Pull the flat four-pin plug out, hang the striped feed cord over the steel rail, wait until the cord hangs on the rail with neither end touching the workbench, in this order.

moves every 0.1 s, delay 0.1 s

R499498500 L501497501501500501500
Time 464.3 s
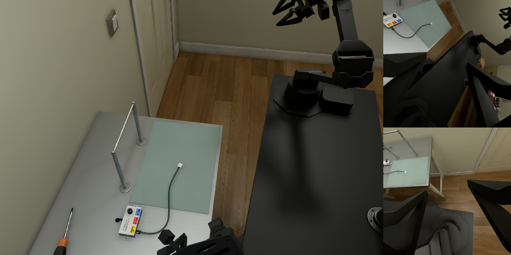C550 R576633490432573504501495600066 L508632303513570570585456529066

L500500502500502502500
L498504504499504503500
R500498501501500501500 L494511508497508506500
L490518512495513509500
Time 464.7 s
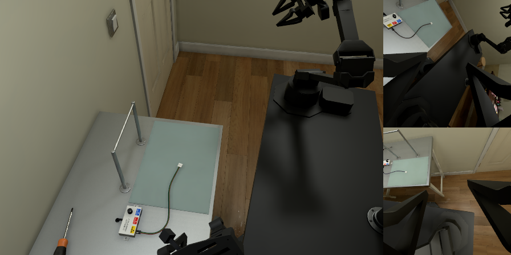C550 R576633489432573504501495600066 L508633303513571569586457527066

L488522515493517511500
R499498500 L487522516492519513500
L487521517492520513500
L488519516492521514500
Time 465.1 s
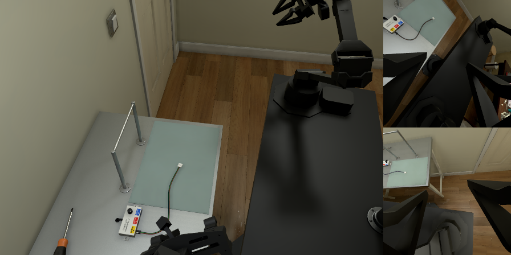C550 R576632490432573505501495600066 L505640307517578560594469514066

L487519516492521514500
L487520516492521514496
L486520516492521514500
L486521517492521514500
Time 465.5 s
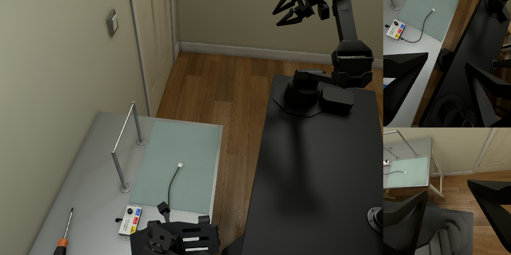C550 R576632490432573505501495600066 L501648311518586548598482494062

L486520517492521514500
L486520516492521515495
L486520515492521515500
L486520515492521515500
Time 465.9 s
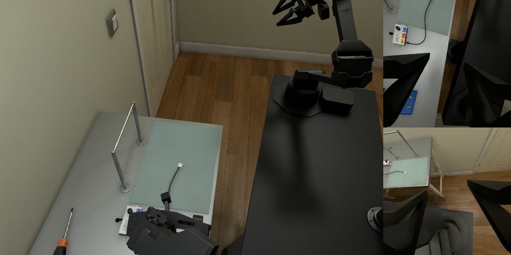C550 R576632490432573505501495600066 L497655315516592535596494472057

L486520516492521514500
L486521516492521514496
L486521517492521514500
L486520517492522515500
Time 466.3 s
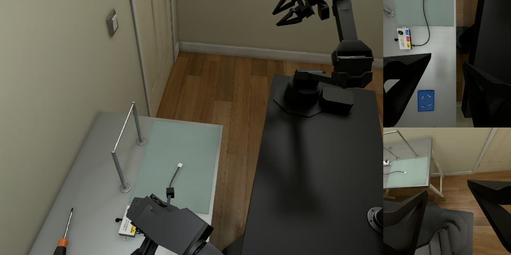C550 R576632490432573505501495600066 L493663318509597522587503451053

L485520518492522515500
L485519518492522515495
L485519518492521514500
L485519518492521514500
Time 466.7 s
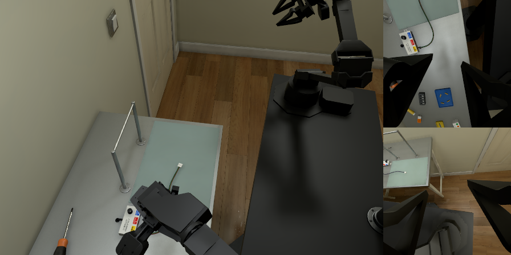C550 R576632490432573505501495600066 L489671323499599511572509431048

L484520518493521514500
L485520518493522515496
L485520517493522515500
L485521516492522515497
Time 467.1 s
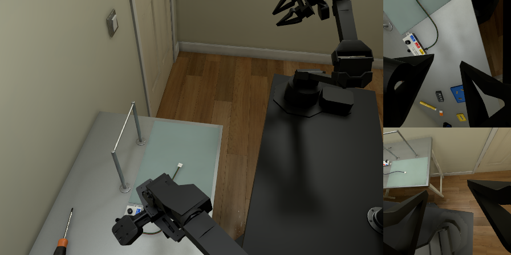C550 R576632490432573505501495600066 L485678327486599503553510416044

L486523514491522514500
L486524512491521514500
L486525512491521514500
L486524512491522514500
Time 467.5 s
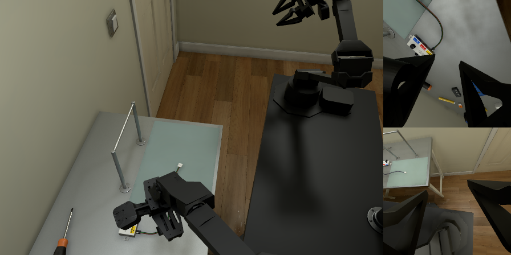C550 R576632490432573505501495600066 L480686331472596498531508405041

L487524511491522513500
L487524510491522513500
L487525509492522513500
L487525509492521513500
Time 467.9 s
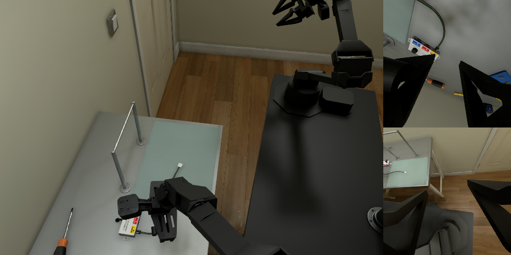C550 R576632490432573505501495600066 L476694334458591497509500400041

L487525508492519512500
L488524507493517511500
L489521506495513508500
L492517505497509506500
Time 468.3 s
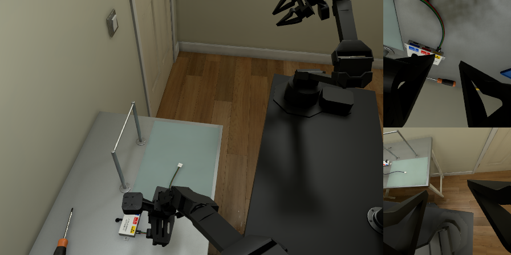C550 R576632490432573505501495600066 L472702336447585498489491401041

L494512504
L496506503500503502500
L498502502
hold
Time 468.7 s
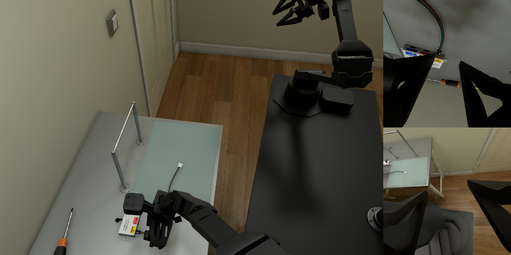C550 R576632490432573505501495600066 L470706337444583499484488402041

hold
L498499501501501500495
L495501503501502501500
L491505506502504501488
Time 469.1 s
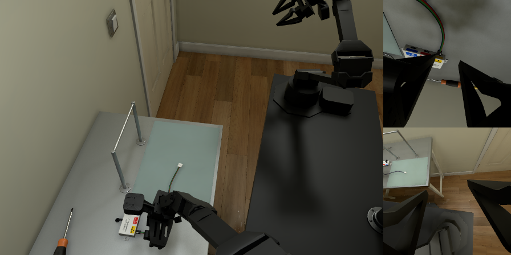C550 R576632490432573505501495600066 L470706337444583500483489402036

L485512511504507502500
L480517515505509503500
L479519515506509503500
L481517512505507502500
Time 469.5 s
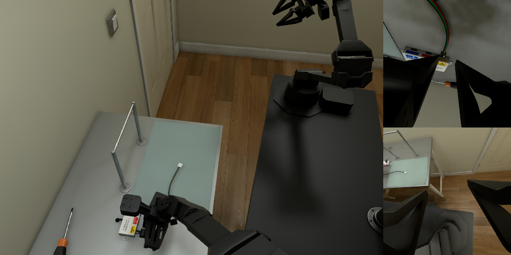C550 R576632490432573505501495600066 L466711339443582506477491403027

L486512510504505502500
L490506507503503501497
L493502506502502501497
L494498505502501501500
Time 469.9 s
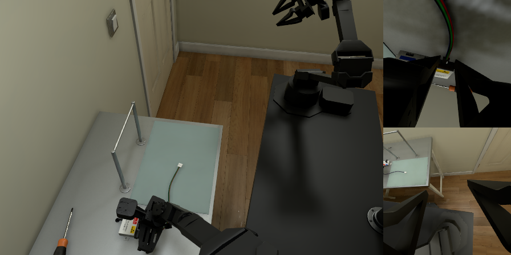C550 R576632490432573505501495600066 L463717341443581511472493404024

hold
hold
L495498503502500501476
hold
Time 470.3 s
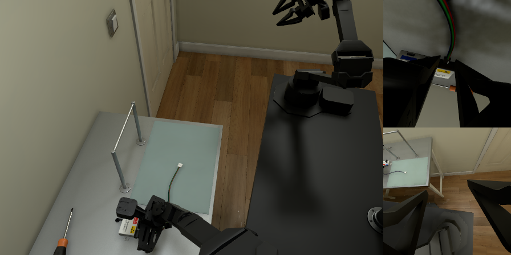C550 R576632490432573505501495600066 L463716341443581512471494404012

hold
hold
L495498502
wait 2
L497498502
L499498501
L503498501
L508497500
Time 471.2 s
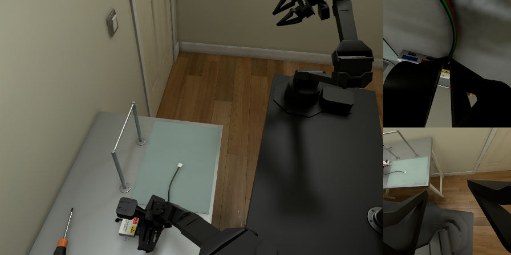C550 R576632490432573505501495600066 L463717342443581512472494404009

L512497499
L517496498
L522496497
L524496497
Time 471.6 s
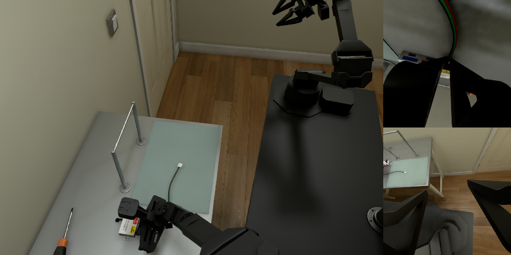C550 R576632490432573505501495600066 L464716341442580513471494404009

L520495498
L517495499
L512495500
L509495501
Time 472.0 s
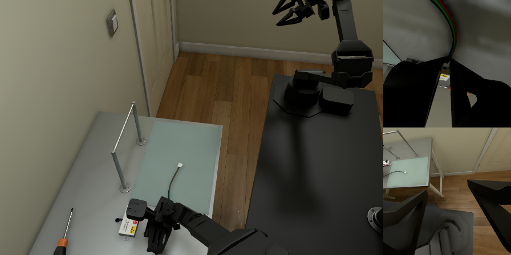C550 R576633490432573505501495600066 L470717340442581512471494404009

hold
hold
L504495502501500500517
hold
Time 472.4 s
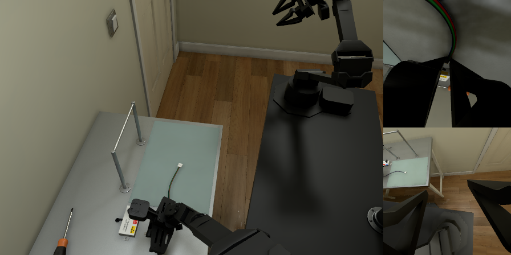C550 R576633490432573505501495600066 L471717340442581512471494404009

L502495500
hold
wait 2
R497500496501497500500 L502487499501500500500
R494502491501494500500 L502479498501502500503
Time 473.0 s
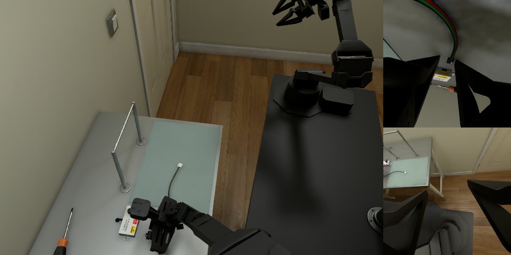C550 R576633490432573505501495600066 L472717341442581513471494405026

R488505484501489499500 L502467496501509501500
R484509478501484498500 L501455495502516502507
R481510473502479497500 L499448495503521502500
R481511471503475497497 L499447494504523502507
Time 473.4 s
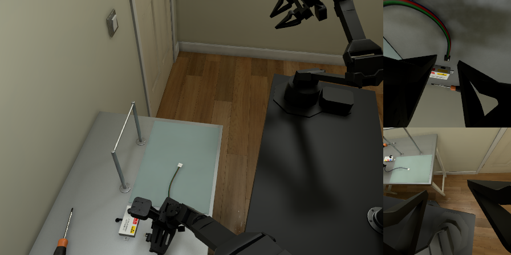C550 R574634486432574499493495600066 L473713339445582514463491408035

R481511471502473497500 L499449492504524502500
R482512473501472497500 L499450490504525502507
R482513475500473496500 L499452488504525502500
R482513475500473495500 L499453486504524501507
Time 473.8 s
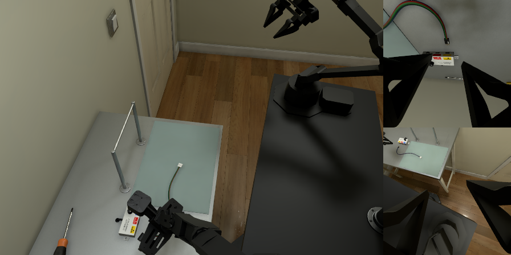C550 R568637477437576484466492594063 L473702336451582528438490422049

R482513476501473495500 L499455484505523501500
R482512476501473496500 L499456483505523501507
R483511476501473496500 L500458480505522501500
R483510476501474497497 L501459479504522500500
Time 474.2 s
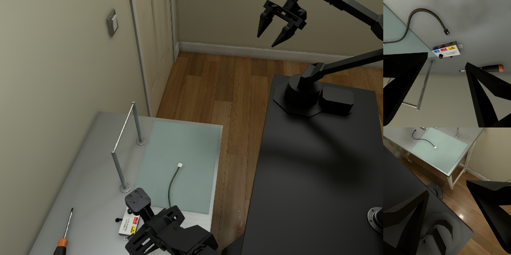C550 R564641469448579467440494580063 L474692331461582541417489445063

R482509476501474497500 L501460478504523500500
R481507476502475497500 L501460478504524501500
R481507476502474497500 L500458479504524502500
R480506474502474497500 L499456480504524502500
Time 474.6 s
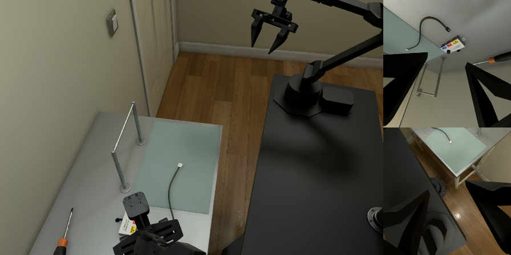C550 R559645461463581455420496559060 L475684324475583550405490470063

R479507472501473498500 L499457479503524502500
R478509469501474498497 L498458479503523503500
R473512463501474498500 L498462481503518503500
R467515457501476498496 L499467485503513503500
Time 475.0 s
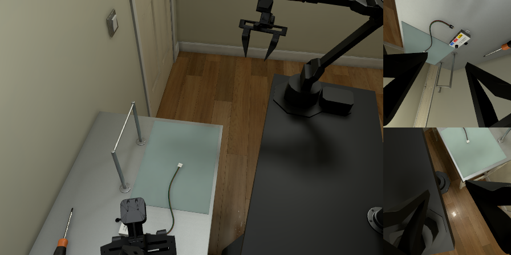C550 R554649453480583449406499534059 L475676317491583555400491497063

R462518450501482499500 L499473491
R459521444501489500500
R457521441500494501500
R456521440500497501496
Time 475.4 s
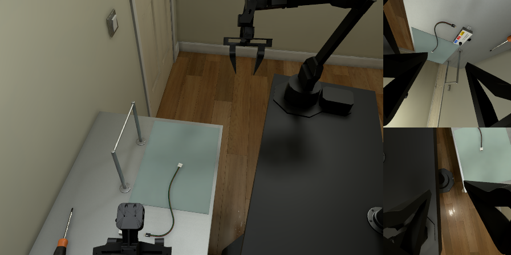C550 R544655439494585447401502514055 L476672313498583556401492508063

R455521440
R455521440
R455521440
R455521440499500502496
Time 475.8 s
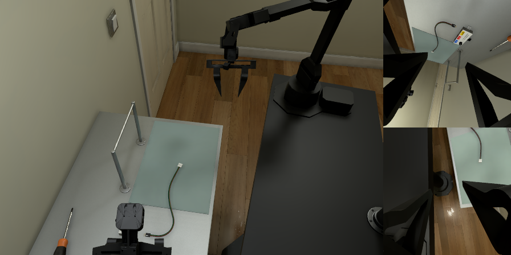C550 R531663421496585447401502512051 L476671313498583556401492508063

R455520440
R455520439
R456520439
R457521440499499502497
